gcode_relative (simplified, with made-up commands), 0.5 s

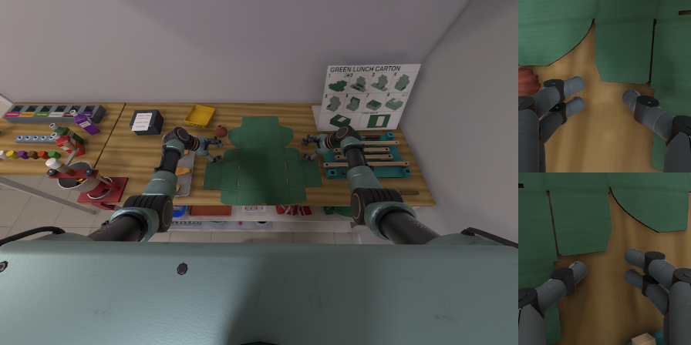R 638 -217 26, 34 47 -81, 94 -8 34, 37, tips 0 -27 145, 12 28 147, -12 28 147. L 622 201 25, 33 -48 -81, -94 -10 -33, 37, tips 0 27 144, 12 -28 146, -12 -28 146. Base. Head 1 62. Camera 114 1 761, 47 0 -88, 1 -100 0

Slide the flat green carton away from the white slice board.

T1 G91 G1 X-16.0 Y7.3 Z2.1 A0.1 B0.6 C0.0 S44.5
T1 M100 (thumb) 0.0 -2.8 0.9
T2 G91 G1 X-14.9 Y-8.1 Z2.6 A0.0 B0.0 C0.0 S44.6
T2 M100 (thumb) 0.0 3.2 1.3
